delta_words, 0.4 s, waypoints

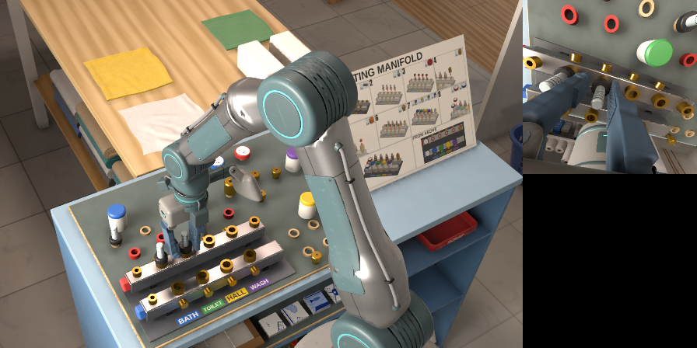R -90 1089 882, 0 100 -1, 84 0 54, 32. Base. Camera 1172, 4 70 71, 100 -5 0

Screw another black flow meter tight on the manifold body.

R left 1 away 1 ccw 5 close 14 B500500500
